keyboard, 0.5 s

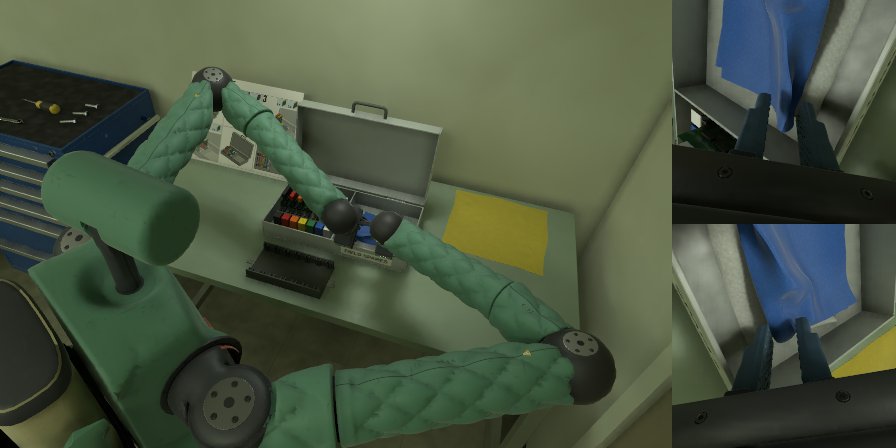R 182 930 930, 16 80 59, 26 -60 75, 22. L 84 930 963, 24 80 55, -26 60 -75, 25. Base. Camera 1835, 2 68 73, 100 -3 0

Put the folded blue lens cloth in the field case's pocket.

R> a8 r42 s24 k6 j2 L> a8 r42 s24 k6 j2
